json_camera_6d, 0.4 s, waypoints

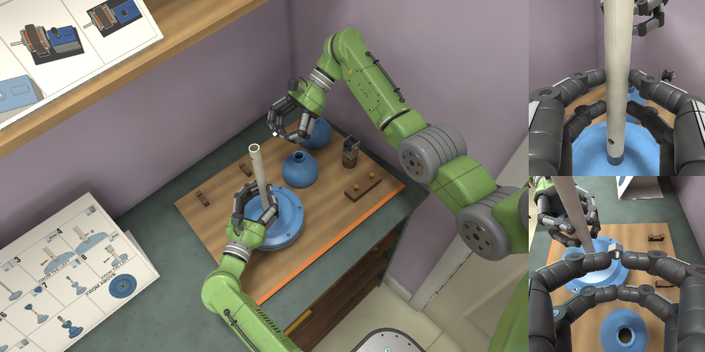R 37 -96 903, -58 77 26, -60 -62 51, 7, tips 18 -12 130, 18 12 131, -18 6 131, -18 -6 131. L -4 38 892, 34 -80 49, 93 22 -28, 18, tips 19 17 146, 18 -17 147, -18 -17 146, -18 17 146. Base. Camera 1786, -12 -56 -82
{"right": {"position": [0.037, -0.096, 0.903], "rotation": [-0.556, -0.137, -0.820, -0.597, -0.621, 0.509], "gripper": 0.007, "thumb": [0.018, -0.012, 0.130], "index": [0.018, 0.012, 0.131], "middle": [-0.018, 0.006, 0.131], "ring": [-0.018, -0.006, 0.131]}, "left": {"position": [-0.004, 0.038, 0.892], "rotation": [-0.121, -0.556, -0.822, 0.933, 0.219, -0.285], "gripper": 0.018, "thumb": [0.019, 0.017, 0.146], "index": [0.018, -0.017, 0.147], "middle": [-0.018, -0.017, 0.146], "ring": [-0.018, 0.017, 0.146]}, "base": [0.000, 0.000, 0.000]}

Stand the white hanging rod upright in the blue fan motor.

{"right": {"position": [0.036, -0.096, 0.904], "rotation": [-0.556, -0.138, -0.819, -0.597, -0.620, 0.509], "gripper": 0.000, "thumb": [0.018, -0.010, 0.129], "index": [0.018, 0.008, 0.129], "middle": [-0.018, 0.002, 0.129], "ring": [-0.018, -0.002, 0.129]}, "left": {"position": [-0.004, 0.038, 0.894], "rotation": [-0.124, -0.560, -0.819, 0.933, 0.216, -0.289], "gripper": 0.028, "thumb": [0.019, 0.023, 0.145], "index": [0.018, -0.024, 0.146], "middle": [-0.018, -0.023, 0.145], "ring": [-0.018, 0.023, 0.145]}, "base": [0.000, 0.000, 0.000]}
